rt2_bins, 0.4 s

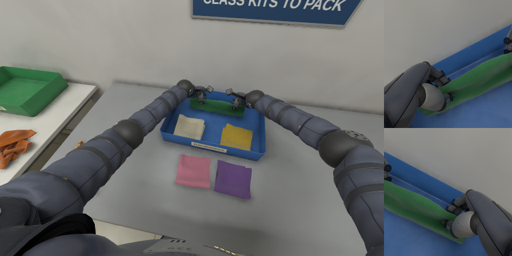R 745 -99 55, 10 23 -97, 99 -7 8, 0, tips 15 46 122, 21 58 125, 4 56 124, -13 52 120, -27 55 109. L 756 64 56, 7 -25 -97, -99 8 -9, 0, tips 16 -43 122, 21 -60 125, 4 -56 124, -13 -57 120, -28 -56 109. Base. Head 10 52. Camera 125 13 641, 60 11 -79, 17 -98 0

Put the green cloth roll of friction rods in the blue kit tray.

0 128 128 123 128 128 128 255 128 128 128 128 128 128 128 128 128 128 128 128 128 128 128 128 128 123 128 128 128 255 128 128 128 128 128 128 128 128 128 128 128 128 128 128 128 128 128 128 128 128
